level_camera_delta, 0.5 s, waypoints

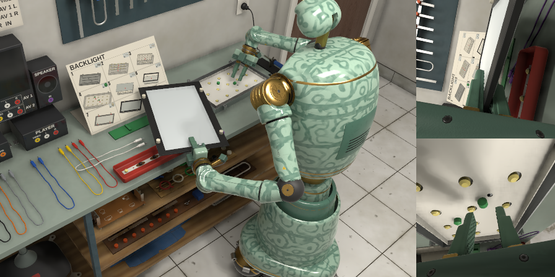R 213 1258 1836, -34 83 -44, 80 1 -61, 30. L 10 1203 1308, -30 -1 95, -2 100 0, 7. Base. Camera 1314, 4 67 74, 100 -6 0

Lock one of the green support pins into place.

R501496501491500507500 L500499500502500501493 B500500500
